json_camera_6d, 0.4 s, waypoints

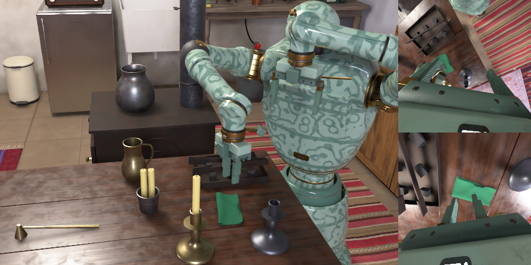R 91 125 1248, -2 91 42, 53 37 -76, 34. L 261 -76 1189, -2 89 46, 83 27 -48, 110. Camera 776, 2 -89 -46
{"right": {"position": [0.091, 0.125, 1.248], "rotation": [0.848, -0.206, 0.488, 0.529, 0.370, -0.764], "gripper": 0.034}, "left": {"position": [0.261, -0.076, 1.189], "rotation": [0.555, -0.374, 0.743, 0.832, 0.271, -0.485], "gripper": 0.110}}

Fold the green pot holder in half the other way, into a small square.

{"right": {"position": [0.083, 0.114, 1.268], "rotation": [0.993, -0.012, 0.117, 0.111, 0.414, -0.903], "gripper": 0.034}, "left": {"position": [0.261, -0.076, 1.189], "rotation": [0.555, -0.374, 0.743, 0.832, 0.271, -0.485], "gripper": 0.110}}
